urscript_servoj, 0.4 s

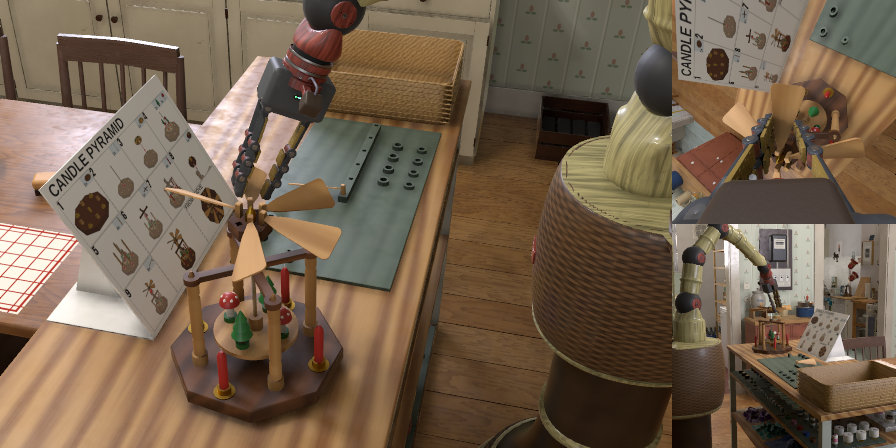R joints -31 12 25 87 -1 32 95, 633 356 291, 36 20 -91, -81 -41 -41, 31. Torso joints 310. Base. Camera 308 1301 907, 17 -80 -57, -97 -22 2
servoj([-0.5373, 0.2063, 0.4393, 1.5169, -0.0236, 0.5506, 1.6562])
rq_move(195)
set_torso([0.310])
set_base([0.000, 0.000, 0.0000])

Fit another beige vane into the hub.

servoj([-0.6147, 0.1762, 0.4622, 1.5301, -0.3007, 0.5992, 2.2403])
rq_move(255)
set_base([0.000, 0.000, -0.0003])
